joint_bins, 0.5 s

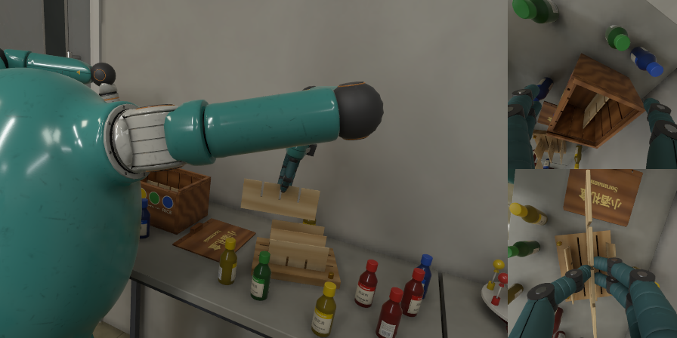R joints 96 92 -83 106 112 -78 16, 428 -343 224, 2 17 -99, 95 29 7, 0, tips 0 -8 145, 12 8 146, -12 7 147. L joints 85 81 -65 121 -79 73 84, 411 201 208, 10 -25 -96, 91 42 -1, 126, tips 0 75 145, 12 -74 147, -12 -74 147. Torso joints 478. Base. Camera -456 -618 541, 88 37 -29, 42 -90 12

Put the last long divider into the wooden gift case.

153 80 128 144 120 130 214 1 128 128 128 128 128 128 128 128 128 128 128 128 128 128 128 128 255 128 128 128 128 128 128 128 128 128 128 128 128 128
